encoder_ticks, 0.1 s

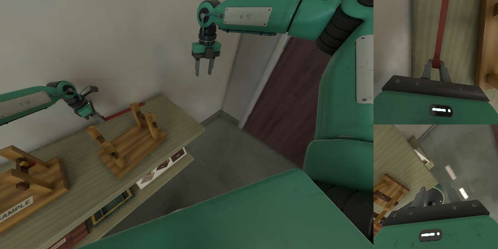R joints 124 37 -119 82 -63 87 39, 661 -271 272, 0 0 -100, -3 -100 0, 52. L joints 97 41 -111 75 -70 64 -43, 721 279 61, 9 -25 -96, -95 -33 0, 19. Torso joints 557. Base. Camera 132 -23 546, 64 -20 -74, -30 -96 0
3459,2474,689,2982,1330,3034,2491,52,3156,2520,787,2902,1255,2782,1557,19,557,0,0,2048

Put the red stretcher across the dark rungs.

3459,2475,688,2983,1330,3033,2492,52,3220,2572,780,2981,1257,2814,1599,0,558,0,0,2048
